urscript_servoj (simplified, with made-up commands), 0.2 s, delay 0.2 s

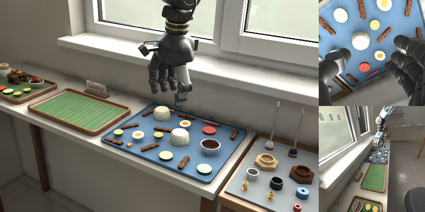R joints 41 45 13 94 -6 42 -78, 683 -357 963, 5 7 -100, 63 77 9, 70, tips 0 -49 176, 30 45 178, 0 45 178, -30 45 178. Torso joints 585. Camera -68 -688 1336, 80 39 -45, 45 -89 2
servoj([0.7172, 0.7791, 0.2313, 1.6489, -0.1125, 0.7245, -1.3556])
rq_move(137)
set_thumb([0.000, -0.049, 0.176])
set_index([0.030, 0.045, 0.178])
set_middle([0.000, 0.045, 0.178])
set_ring([-0.030, 0.045, 0.178])
set_torso([0.585])

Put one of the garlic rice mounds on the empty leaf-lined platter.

servoj([0.7393, 0.8260, 0.2114, 1.5929, -0.0896, 0.7123, -1.3213])
set_thumb([0.000, -0.048, 0.176])
set_index([0.030, 0.046, 0.178])
set_middle([0.000, 0.046, 0.178])
set_ring([-0.030, 0.046, 0.178])
